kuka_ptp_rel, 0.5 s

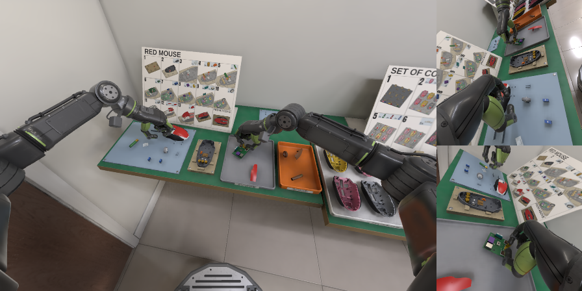R joints 65 39 -72 89 76 -51 -2, 551 -103 20, -1 9 -100, 67 74 6, 2, tips 18 34 106, 19 58 108, 6 45 62, -10 42 56, -22 42 51. L joints 73 46 -72 75 104 -65 -50, 561 215 59, 1 0 -100, -33 94 -1, 7, tips 17 -31 107, 18 -63 108, 6 -43 74, -10 -40 66, -21 -39 59. Torso joints 380. Base. Head 0 48. Camera 103 0 522, 67 0 -74, 0 -100 0

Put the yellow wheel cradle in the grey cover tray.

R: PTP_REL {A1 -1.42, A2 -0.28, A3 0.02, A4 -0.98, A5 -0.14, A6 1.38, A7 -0.06}
R: GRIP(0.0)
